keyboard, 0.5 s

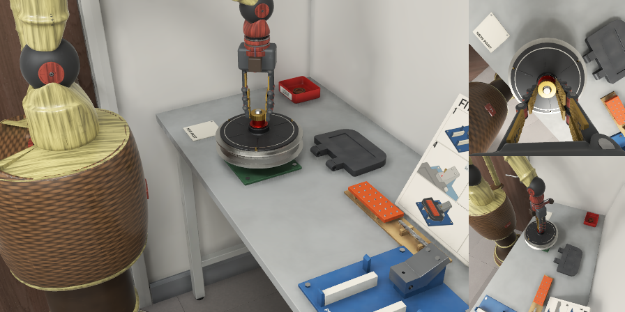R 26 712 1367, -2 100 0, 98 1 -17, 41. Base. Camera 874, -3 53 85, 100 5 0

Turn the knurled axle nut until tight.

> r1 e12 x39
